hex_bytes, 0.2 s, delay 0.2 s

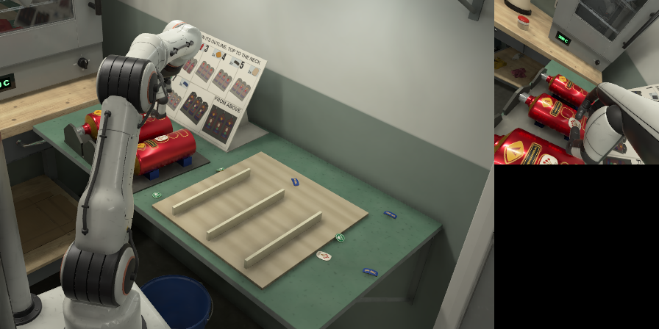R -218 819 1480, 2 100 -7, -60 7 80, 8, tips 24 45 155, 26 85 156, 9 63 92, -14 60 82, -31 58 74. Base. Camera 949, 4 55 84, 100 -7 0

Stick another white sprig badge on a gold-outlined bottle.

81F83D85B7FC7FD7E7FFF800800800800800800800800800800800800800800800800800800
